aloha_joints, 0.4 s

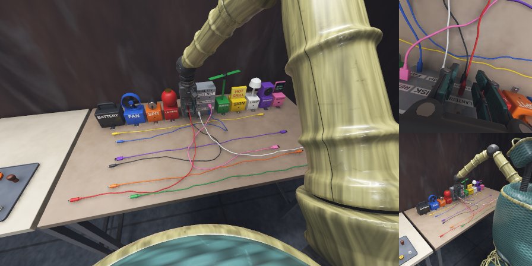R joints 134 6 18 92 -25 -45 28, 818 -115 89, 3 0 -100, 2 100 0, 39. Torso joints 558. Base. Head -13 44. Camera 130 -18 590, 70 -16 -70, -22 -98 0
[2.342, 0.099, 0.318, 1.602, -0.430, -0.793, 0.482, 0.35, 0.558, 0.000, 0.000, 0.000, -0.221, 0.775]

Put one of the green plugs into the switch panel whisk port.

[2.370, 0.101, 0.318, 1.630, -0.427, -0.791, 0.486, 0.41, 0.558, 0.000, 0.000, 0.000, -0.221, 0.775]
